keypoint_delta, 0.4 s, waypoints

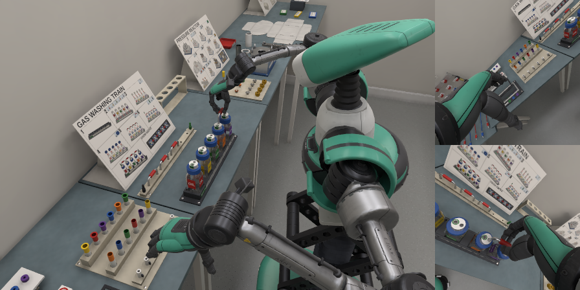R 1 721 1143, 8 100 0, -92 7 39, 10, tips 15 33 125, 24 58 125, 6 59 125, -10 41 58, -22 41 52. L -74 610 415, 1 100 0, 86 -1 -50, 96, tips 15 12 123, 21 -106 124, 4 -106 125, -13 -107 122, -28 -104 102. Base. Camera 908, -1 62 79, 100 2 0

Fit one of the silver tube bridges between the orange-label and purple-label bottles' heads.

R500503500490502505508500497t501508498i498496499m500496498r500500500l500500500 L500500500 B500500500
